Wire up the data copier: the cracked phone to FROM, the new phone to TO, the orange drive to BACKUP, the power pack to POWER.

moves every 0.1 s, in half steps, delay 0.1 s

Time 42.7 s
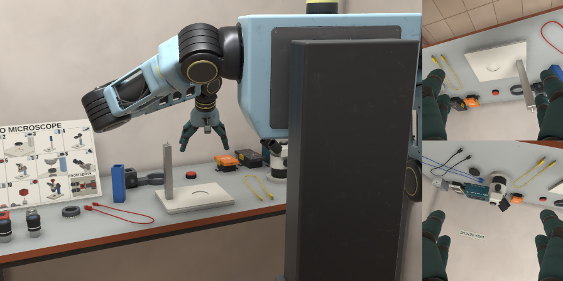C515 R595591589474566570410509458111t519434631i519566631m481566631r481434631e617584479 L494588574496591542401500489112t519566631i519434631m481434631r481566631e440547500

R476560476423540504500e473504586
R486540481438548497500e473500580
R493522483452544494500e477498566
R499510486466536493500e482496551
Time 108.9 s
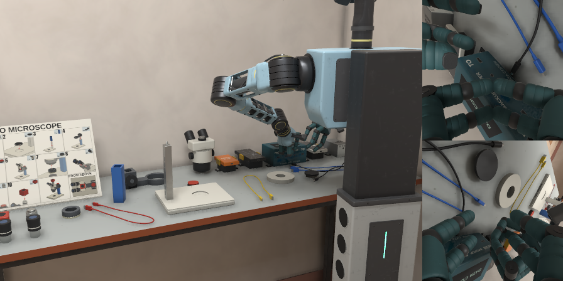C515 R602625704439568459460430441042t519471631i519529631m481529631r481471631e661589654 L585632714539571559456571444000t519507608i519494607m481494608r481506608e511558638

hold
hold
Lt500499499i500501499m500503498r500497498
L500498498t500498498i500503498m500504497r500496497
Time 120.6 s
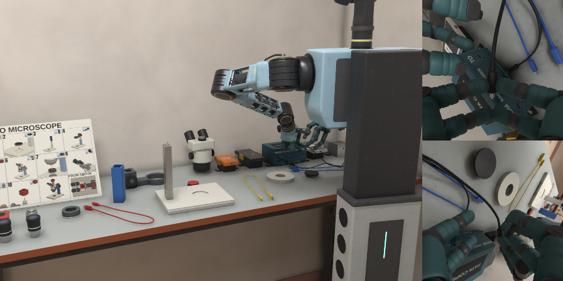C515 R602623705439568460460429441042t519471631i519529631m481529631r481471631e661589655 L585629712533573560458568440005t519510608i519489608m481494607r481506607e512553640

L495522510508516495500
R496504496
hold
hold
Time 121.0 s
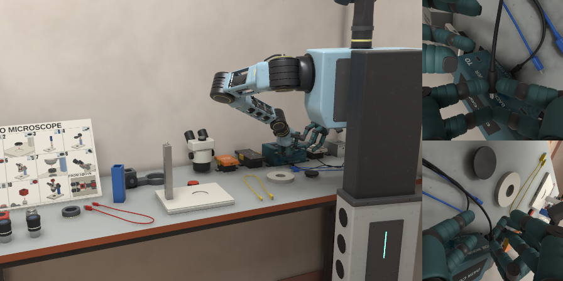C515 R601625704439568460460430441042t519471631i519529631m481529631r481471631e661590654 L584632713538570560456571445005t519510608i519489608m481494607r481506607e511555639

L500498498500500500500
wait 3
R493508493502498500500t500505500i500495500m500495500r500505500
R485518491504498502500
R477524488t500505500i500495500m500495500r500505500
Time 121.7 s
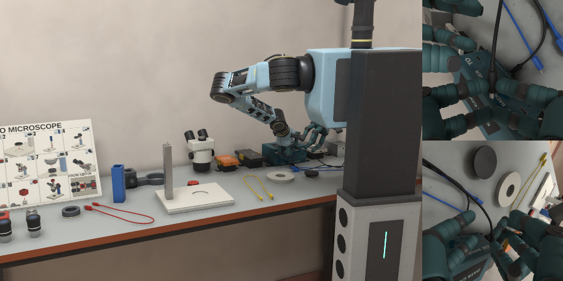C515 R599627704439568460461430440034t519475631i519525631m481525631r481475631e660590654 L584632713538570560456571445005t519510608i519489608m481494607r481506607e511555639

R475524490504498504500t500505500i500495500m500495500r500505500
R477520492t500505500i500495500m500495500r500505500
R480516494t500505500i500495500m500495500r500505500
Rt500505500i500495500m500495500r500505500
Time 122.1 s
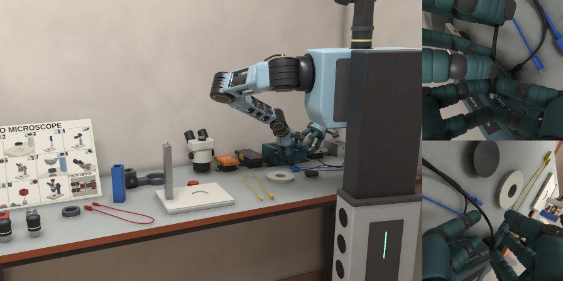C515 R596630703438568460462430439022t519481631i519520631m481520631r481480631e659590653 L584632713538570560456571445005t519510608i519489608m481494607r481506607e511555639

Rt500505500i500495500m500495500r500505500
Rt500505500i500495500m500495500r500505500
Rt500505500i500495500m500495500r500505500
Rt500505500i500495500m500495500r500505500
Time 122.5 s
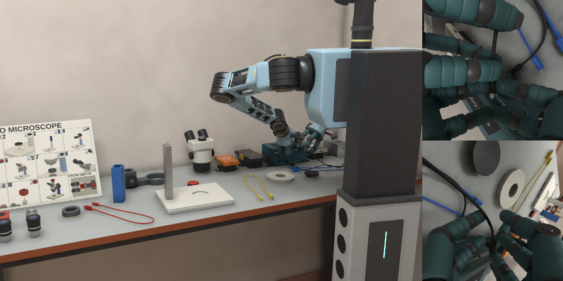C515 R595630703438568460462430439012t519486631i519515631m481515631r481485631e658590653 L584632713539570560456571445005t519510608i519489608m481494607r481506607e511555639

Rt500505500i500495500m500495500r500505500
Rt500505500i500495500m500495500r500505500
Rt500505500i500495500m500495500r500505500
Rt500505500i500495500m500495500r500505500
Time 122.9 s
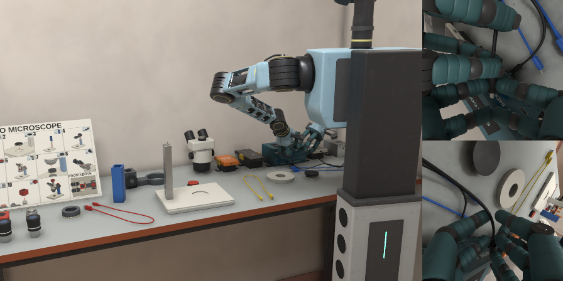C515 R595630703438568460462430439000t519493631i519508631m481510631r481490631e658590653 L584632713539570560456571445005t519510608i519489608m481494607r481506607e511555639

Rt500505500i500495500m500500499r500501500
Rt500506500i500495500
Rt500506499i500494499m500500499r500500499
Ri500492499
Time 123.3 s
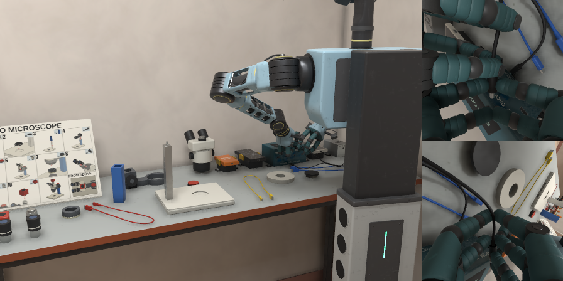C515 R595630703438568460462430439000t519495633i519508633m481511631r481490631e658590653 L584632713539570560456571445005t519510608i519489608m481494607r481506607e511555639

Rt500506497i500493497m500496499r500505498
Rt500509496i500488494m500491497r500510496
Rt500508496i500490494m500493497r500508497
Ri500490495 Lt500499499i500502498m500501499r500499499
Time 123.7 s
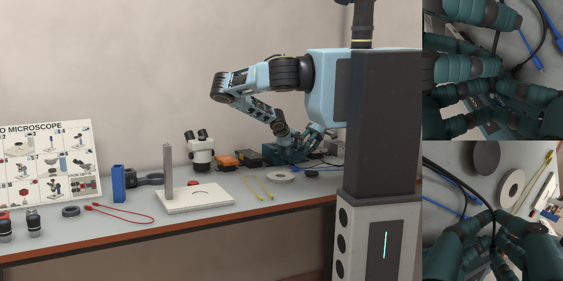C515 R595630703438568460462430439000t519496632i519508632m481509631r481492631e658590653 L584632713539570560456571445005t519510608i519489608m481494607r481506607e511555639

Lt500501500i500501500m500499500r500499500
Rm500494498 Lt500502500i500498500m500498500r500502500
Lt500504500i500496500m500496500r500504500
Lt500510500i500490500m500489500r500513500
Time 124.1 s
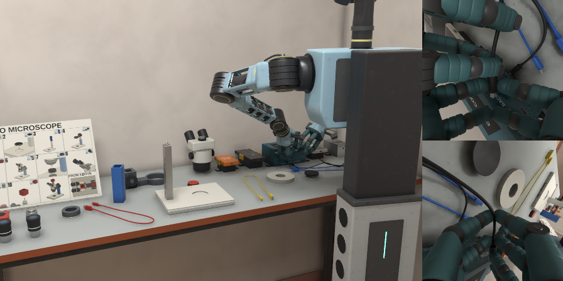C515 R595630703438568460462430439000t519496632i519508632m481509631r481492631e658590653 L584632713539570560456571445012t519514608i519486609m481490608r481509608e511555639

Lt500508500i500490500m500489501r500512501
Li500495500m500491501
hold
L498494494
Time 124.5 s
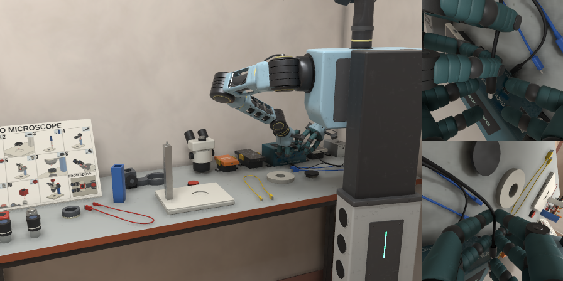C515 R595630703438568460462430439000t519496632i519508632m481509631r481492631e658590653 L584632713539570560456571445026t519521608i519479609m481480609r481519609e511555639

L491484489r500501500
L478472476498500502500
L467458457495498508500
L465452441491496513500
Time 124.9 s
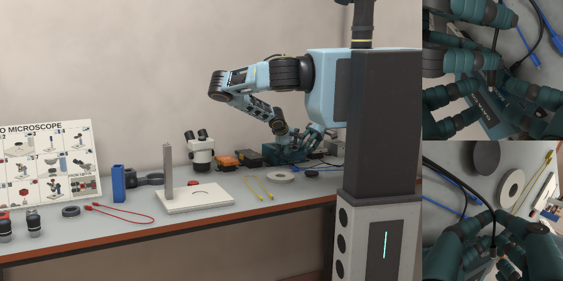C515 R595630703438568460462430439000t519496632i519508632m481509631r481492631e658590653 L581628710538571559455570445025t519521608i519479609m481480609r481520609e508552636

L470454425484492523500e473436486
R512498501504502498500 L474460420480492528500
R531500509509506493500 L479464414477492532500
R559502519515514487500 L479466414477492534500
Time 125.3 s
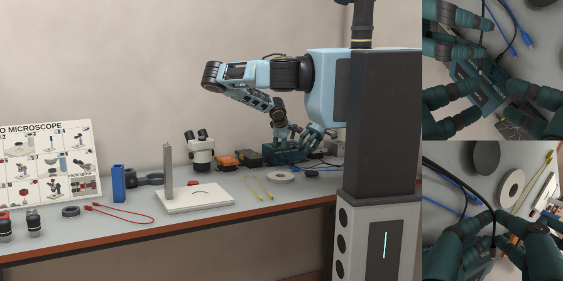C515 R597630703438569462461431439000t519496632i519508632m481509631r481492631e659590653 L576621698525580554449558437025t519521608i519479609m481480609r481520609e504542634

R582502527522520482500 L481466414477492536500
R600502532524524478500 L482470420479492532500
R607504537524526476500 L485476433482494529500
R609504537524526474500i500489495m500493497r500508497e554518478 L490482453486496521500
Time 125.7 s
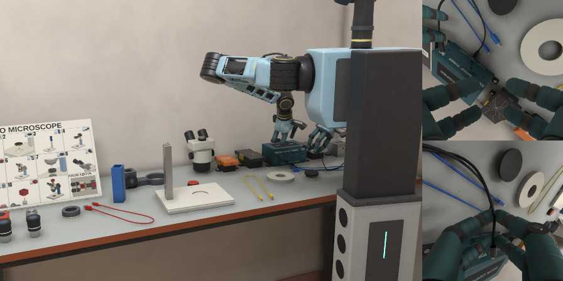C515 R613631710444581481444446437000t519496632i519508632m481509631r481492631e668595649 L572616684507589544442540429025t519521608i519479609m481480609r481520609e504536634

R607504539522526474500t500508497i500488495m500492497r500509497e550514480 L494490473
R605504539522526472500t500508496i500487494e548510482
R605504537521528470500t500509496i500486494m500490496r500511496e547504486
R605504537521528470500t500508496i500487494m500491496r500509496e545502490
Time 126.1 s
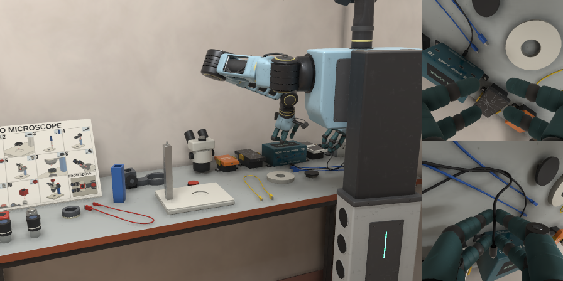C515 R629632716454589497430462440000t519496632i519508632m481510631r481493631e676597645 L572615682503591542441536427025t519521608i519479609m481480609r481520609e504535635

R605504537519528469500t500507497i500489496m500494498r500507497
R603504536517528469500
R603504538515528467500
R597510538513528467500m500493497
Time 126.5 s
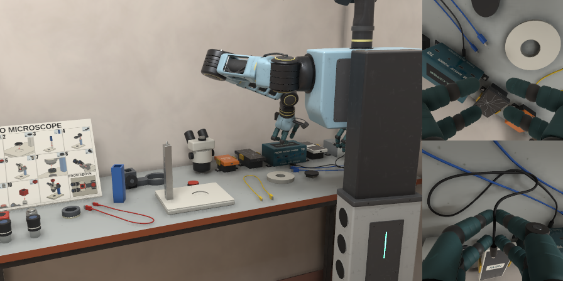C515 R646633722471595512416481450000t519496632i519508632m481510631r481493631e684596644 L572615682503591542441535427025t519521608i519479609m481480609r481520609e504535635

R589522539513528465500i500489495
R567534536510524471500t500509496i500487494m500491496r500509496
R538544529508516479500t500510495i500486493m500490495r500510495
R513540517i500484493m500488495r500512495
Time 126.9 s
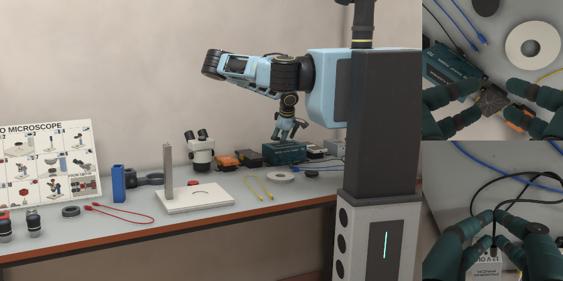C515 R659638729490597520408498461000t519496632i519508632m481510631r481493631e686595645 L572615682503591542441535427025t519521608i519479609m481480609r481520609e504535635

R499528508t500511494i500483492m500487494r500513494
Rt500510495i500484493m500488495r500511495
Rt500507497i500489495m500493497r500507497
Ri500490496m500494498r500506497
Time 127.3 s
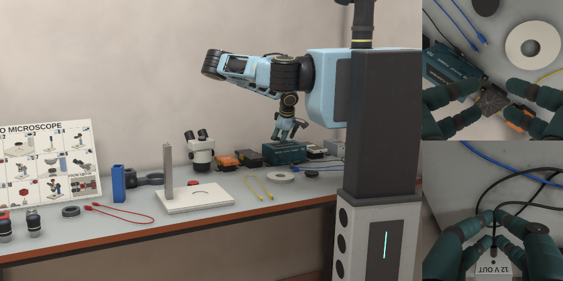C515 R659642730492597521407500462000t519496632i519508632m481510631r481493631e686595645 L572615682503591542441535427025t519521608i519479609m481480609r481520609e504535635

hold
R500498498
hold
hold
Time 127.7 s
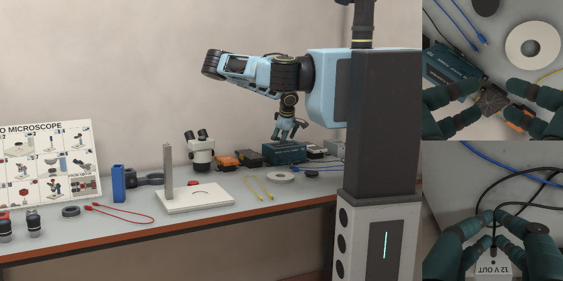C515 R659642730492597521407500462000t519496632i519508632m481510631r481493631e686595645 L572615682503591542441535427025t519521608i519479609m481480609r481520609e504535635

R500498502
R497500508498498500500
R495500514
R495500516496498500500
R495500512
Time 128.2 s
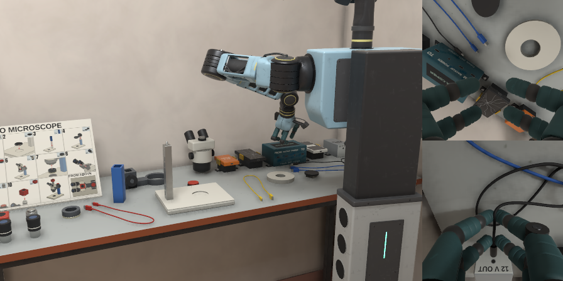C515 R658642732492598519408500461000t519496632i519508632m481510631r481493631e684594648 L572615682503591542441535427025t519521608i519479609m481480609r481520609e504535635

hold
hold
hold
R500498500
R500498502
